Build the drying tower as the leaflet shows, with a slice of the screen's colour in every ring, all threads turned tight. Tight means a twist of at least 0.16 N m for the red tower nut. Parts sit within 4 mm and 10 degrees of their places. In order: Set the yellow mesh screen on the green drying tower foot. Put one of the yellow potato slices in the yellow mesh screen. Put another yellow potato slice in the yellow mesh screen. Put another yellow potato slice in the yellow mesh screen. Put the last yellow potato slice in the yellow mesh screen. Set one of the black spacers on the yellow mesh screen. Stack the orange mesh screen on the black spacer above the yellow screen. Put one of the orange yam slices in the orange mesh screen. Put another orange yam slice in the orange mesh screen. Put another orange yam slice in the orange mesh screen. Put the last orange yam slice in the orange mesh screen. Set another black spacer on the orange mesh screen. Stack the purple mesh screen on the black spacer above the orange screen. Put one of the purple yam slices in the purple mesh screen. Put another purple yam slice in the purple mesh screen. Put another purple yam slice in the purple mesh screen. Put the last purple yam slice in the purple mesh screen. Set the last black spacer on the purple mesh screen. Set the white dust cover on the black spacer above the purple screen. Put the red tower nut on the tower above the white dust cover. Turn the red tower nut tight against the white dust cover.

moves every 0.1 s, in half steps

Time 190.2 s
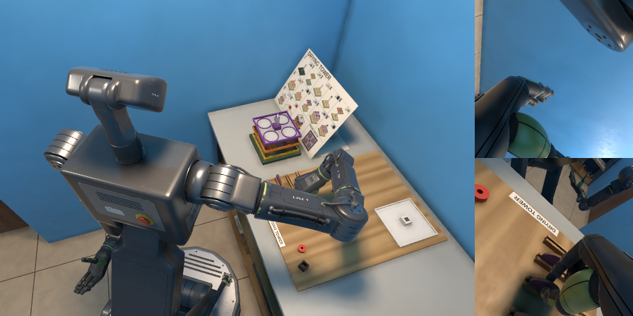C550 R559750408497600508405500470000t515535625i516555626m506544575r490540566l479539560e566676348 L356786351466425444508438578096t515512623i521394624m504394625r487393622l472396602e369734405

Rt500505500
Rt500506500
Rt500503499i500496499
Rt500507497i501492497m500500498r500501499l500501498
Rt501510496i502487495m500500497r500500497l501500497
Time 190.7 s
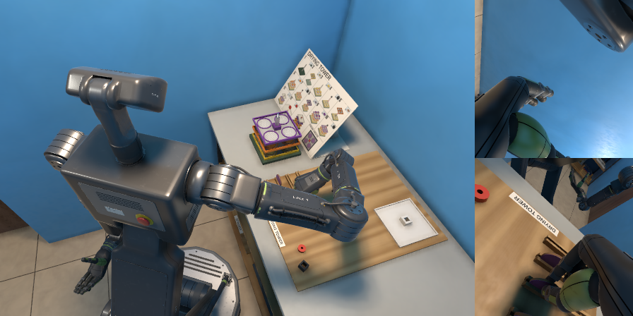C550 R559750408497600508405500470000t515537625i517552626m506544573r490540565l478539559e566676348 L356786351466425444508438578096t515512623i521394624m504394625r487393622l472396602e369734405

Rt501512496m500500497l501501497
R500494502m500500497r500500497l501501497
R500488502i502489496m500500497r500500497
R498476500m500500497r500500497l500500498
R498466500m500500497r500500497l500500498
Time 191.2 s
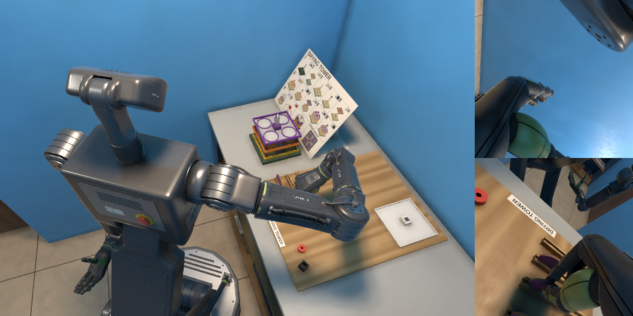C550 R559746408497600508405500470000t515538624i517551625m507544569r490540560l479540555e566675347 L356786351466425444508438578096t515512623i521394624m504394625r487393622l472396602e369734405

R498456500
R498452500m500500497r500501497l500501498
R498468500
Rt502511496m500500497l500501498
hold
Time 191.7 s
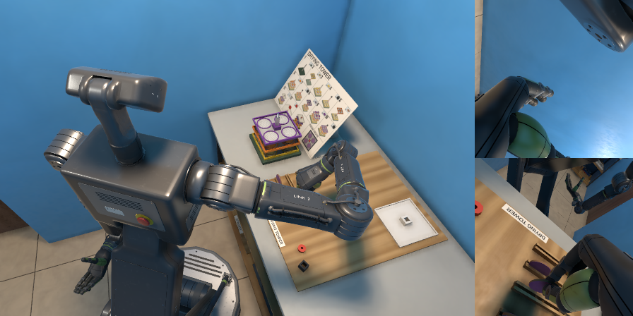C550 R559739408497600509405500470000t515538624i517551626m507544564r490541557l478541552e567670346 L356786351466425444508438578096t515512623i521394624m504394625r487393622l472396602e369734405

Rm500501498r500501499l500501499
R500496504500500498500
R505480514500500496500
R511464531503498494500r499502499
R519458556509496485500
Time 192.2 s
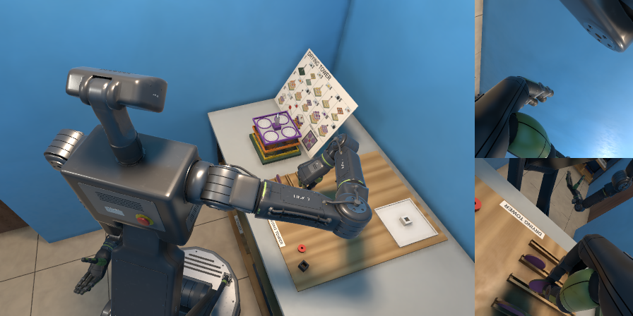C550 R561734412501599510405504469000t515538624i517551626m507545563r490543556l478542551e567672348 L356786351466425444508438578096t515512623i521394624m504394625r487393622l472396602e369734405

R521458576514492475500
R517462582519488472500
R511466583521486470500
R503470583519484470500
R497474584517484469500
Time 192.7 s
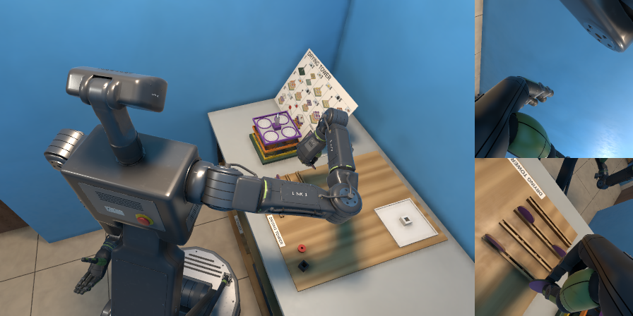C550 R566726433522594526413531462000t515538624i517551626m507545563r490543556l478542551e566679361 L356786351466425444508438578096t515512623i521394624m504394625r487393622l472396602e369734405

R488478585517484469500
R482480585515484469500
R476482584511482469500
R471484582509480469500
R463488581507480468500
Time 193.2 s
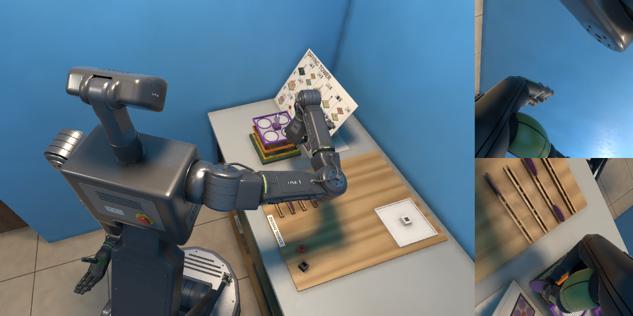C550 R561720459543579543435560453000t515538624i517551626m507545563r490543556l478542551e562683380 L356786351466425444508438578096t515512623i521394624m504394625r487393622l472396602e369734405

R455492580507478470500
R451494576504480480500
R452496566499484490500
R460500549498490496500
R473504530
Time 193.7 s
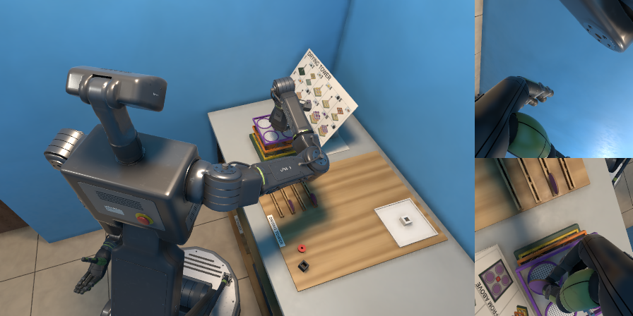C550 R550720477546573550451568446000t515538624i517551626m507545563r490543556l478542551e554684398 L356787351466425444508438578096t515512623i521394624m504394625r487393622l472396602e369734405

R487502513
hold
hold
hold
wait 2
R498498496
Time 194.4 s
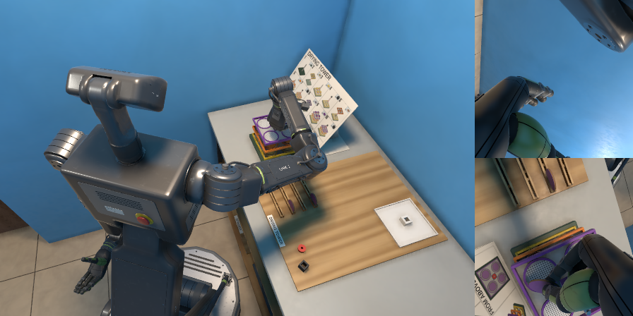C550 R549720478546573550451568446000t515538624i517551626m507545563r490543556l478542551e553685400 L356786351466425444508438578096t515512623i521394624m504394625r487393622l472396602e369734405

hold
hold
hold
R504512500
R506524503
R506526501
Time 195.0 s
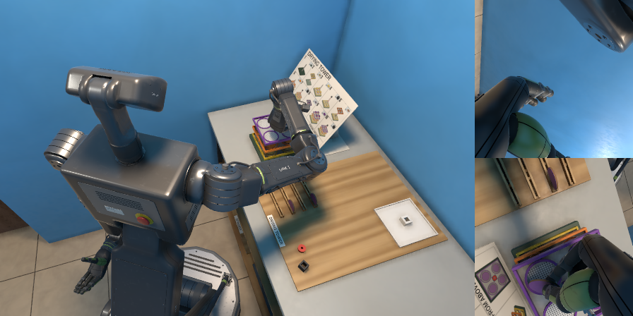C550 R550723478546573550451568446000t515538624i517551626m507545563r490543556l478542551e552686400 L356787351466425444508438578096t515512623i521394624m504394625r487393622l472396602e369734405

R502518500
R500510498
Rt503511497
hold
hold
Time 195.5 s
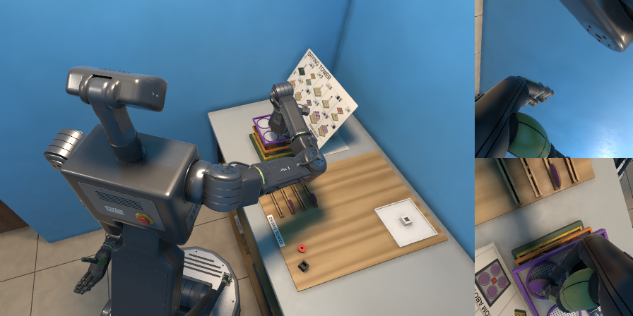C550 R550726478546573550451568446000t515538624i517551625m507545563r490543556l478542551e552687399 L356786351466425444508438578096t515512623i521394624m504394625r487393622l472396602e369734405

R500496500t501506498i501494498
Rt500500499i500499500
R500496500t500498500i500502500
Rt500496500i500504500
Rt500490500i498513499m500499503r500499502l500499501
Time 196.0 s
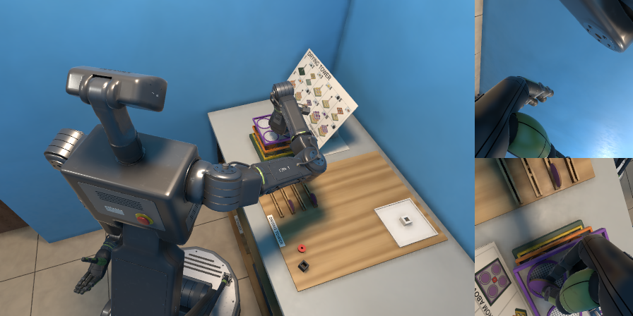C550 R550726479546573550451568446000t515536624i517553626m507545563r490543556l478542551e552687399 L356786351466425444508438578096t515512623i521394624m504394625r487393622l472396602e369734405

R496496498t500490500i498513499r501496503l501498505
R487490487t500496500i499509500m500499507r500499505l500499503
R480484474i499502500m500500504r500499503l501499505
R482486454r500501505l501499504
R489494439502502500500i500499500m500500502
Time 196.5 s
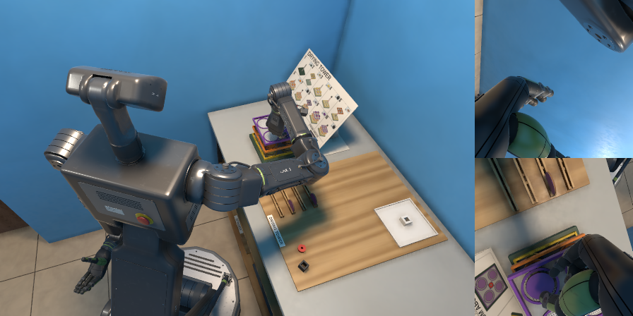C550 R547724473546573551451568446011t515529624i515565625m507544569r490541562l479540557e554687396 L356787351466425444508438578096t515512623i521394624m504394625r487393622l472396602e369734405

R509516422501508506500r500501503l500499502
R526536412499512516500m500500502r500500502
R536542407498514524500m500500502l500500501
R538538407495512530500m500500502r500499501
R538530413491514531500m499500502r500499501
